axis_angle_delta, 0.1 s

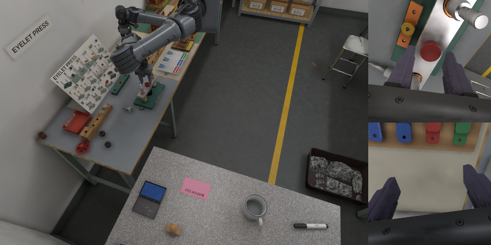R 516 -138 935, 0 0 -100, 0 100 0, 94. L 313 230 931, 0 0 -100, -100 -2 0, 42. Base. Camera -63 1172 1919, 9 -55 -83, -99 -12 -4

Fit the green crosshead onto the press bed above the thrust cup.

right position: 0.0 0.0 0.0
left position: 1.3 -0.6 2.4; rotation: -0.09 -0.09 -0.99 0.7
base: 0.0 0.0 0.0
